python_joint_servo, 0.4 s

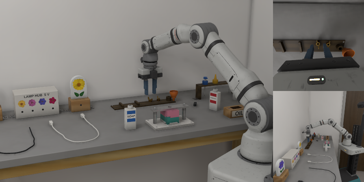R joints 13 48 63 -1 70 8, 724 -155 55, 0 -1 -100, -36 -93 1, 32. Torso joints 523. Base. Camera -552 1331 613, 65 -71 -27, -74 -68 -1
arm.servo_j([0.227, 0.837, 1.092, -0.009, 1.215, 0.142])
arm.gripper.move(0.032)
torso.move(0.523)
base.move(0.000, 0.000, 0.000)

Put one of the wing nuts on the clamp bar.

arm.servo_j([0.225, 0.838, 1.120, -0.010, 1.184, 0.075])
